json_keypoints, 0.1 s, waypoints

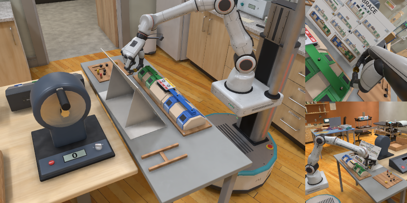R 647 -242 70, 1 -1 -100, 93 38 0, 10, tips 24 44 154, 25 86 156, 9 63 90, -14 60 80, -31 59 72. Base. Camera 1107 1013 825, -34 -73 -59, -91 41 2
{"arm": {"points": [646.5, -241.1, 190.5, 633.5, -247.7, 70.5, 661.1, -236.6, 70.5], "thumb": [24.3, 43.7, 154.5], "index": [25.1, 86.3, 156.2], "middle": [9.2, 63.1, 89.5], "ring": [-14.0, 60.2, 79.7], "little": [-31.0, 59.2, 72.0]}, "base": [0.0, 0.0, 0.000]}

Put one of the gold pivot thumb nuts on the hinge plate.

{"arm": {"points": [637.6, -215.4, 197.0, 628.6, -219.0, 77.0, 646.6, -210.2, 77.1], "thumb": [24.6, 48.4, 153.1], "index": [25.5, 81.5, 154.2], "middle": [9.3, 63.2, 89.4], "ring": [-14.2, 60.5, 79.5], "little": [-30.4, 59.2, 71.9]}, "base": [0.2, -0.9, 0.000]}
